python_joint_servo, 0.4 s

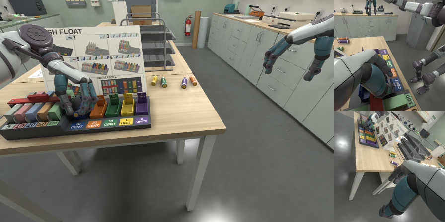R joints 140 80 -83 100 114 -77 -30, 670 -461 174, 0 -1 -100, 62 78 0, 88, tips 21 3 153, 30 112 154, 6 112 155. L joints 128 50 -88 82 136 -96 -43, 689 246 66, -54 5 -84, 2 100 4, 21, tips 21 -38 153, 30 -79 155, 6 -80 155. Torso joints 270. Base. Head -7 39. Camera 266 -10 370, 78 -9 -62, -12 -99 0
right.servo_j([2.436, 1.400, -1.446, 1.742, 1.990, -1.346, -0.523])
right.gripper.move(0.088)
right.move_thumb(0.021, 0.003, 0.153)
right.move_index(0.030, 0.112, 0.154)
right.move_middle(0.006, 0.112, 0.155)
left.servo_j([2.232, 0.875, -1.541, 1.435, 2.377, -1.677, -0.757])
left.gripper.move(0.021)
left.move_thumb(0.021, -0.038, 0.153)
left.move_index(0.030, -0.079, 0.155)
left.move_middle(0.006, -0.080, 0.155)
torso.move(0.270)
base.move(0.000, 0.000, 0.000)
head.move(-0.120, 0.673)

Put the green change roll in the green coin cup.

right.servo_j([2.437, 1.401, -1.445, 1.743, 1.990, -1.347, -0.522])
right.gripper.move(0.089)
right.move_thumb(0.021, 0.004, 0.154)
left.servo_j([2.231, 0.900, -1.529, 1.473, 2.366, -1.646, -0.765])
left.gripper.move(0.026)
left.move_thumb(0.021, -0.034, 0.153)
left.move_index(0.030, -0.081, 0.155)
left.move_middle(0.006, -0.081, 0.155)
